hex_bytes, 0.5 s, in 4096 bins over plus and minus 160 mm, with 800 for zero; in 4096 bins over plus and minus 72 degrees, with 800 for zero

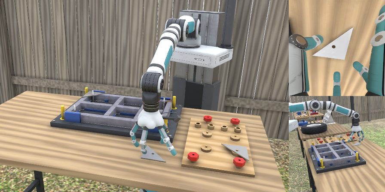R 32 570 973, 0 100 0, -87 0 -50, 88, tips 0 -58 147, 110 -36 132, 28 39 147, -29 40 147, -113 -37 129. Base. Camera 597, 1 35 94, 100 -2 0

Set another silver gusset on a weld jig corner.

8008008008008008009B08008C07C58008008007DC7C47BC8247C47BC800800800800800800
